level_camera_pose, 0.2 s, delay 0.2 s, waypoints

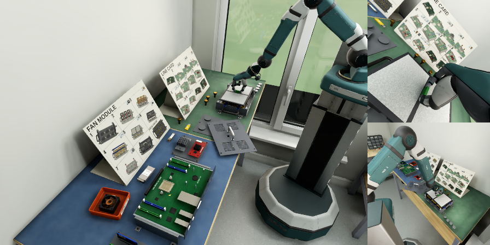R 328 752 1273, 0 100 3, -91 -1 41, 12, tips 17 28 124, 16 65 125, 7 45 63. Base. Camera 832, 0 62 79, 100 0 0
R582688568500600503409499541012t500500500i500500500m500500500 B500500500

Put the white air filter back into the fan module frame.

R582691568500600503409499541000t502516495i502484496
